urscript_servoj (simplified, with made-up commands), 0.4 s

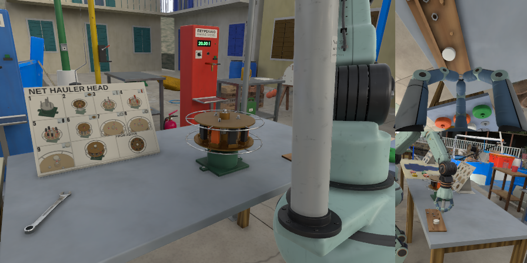R joints 61 41 88 10 47 -16, 252 -496 94, 0 0 -100, 62 -79 0, 10, tips 0 -13 132, 11 6 132, -12 6 132. Torso joints 275. Base. Camera -271 539 403, 78 -54 -31, -56 -83 2
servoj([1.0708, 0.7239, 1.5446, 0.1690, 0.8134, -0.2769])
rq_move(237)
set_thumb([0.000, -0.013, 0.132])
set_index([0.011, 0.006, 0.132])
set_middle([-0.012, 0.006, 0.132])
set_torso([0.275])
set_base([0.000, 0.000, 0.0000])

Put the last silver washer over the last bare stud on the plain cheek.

servoj([0.9646, 0.4969, 1.7927, 0.1616, 0.7872, -0.1784])
rq_move(255)
set_thumb([0.000, -0.011, 0.131])
set_index([0.007, 0.004, 0.130])
set_middle([-0.007, 0.004, 0.130])
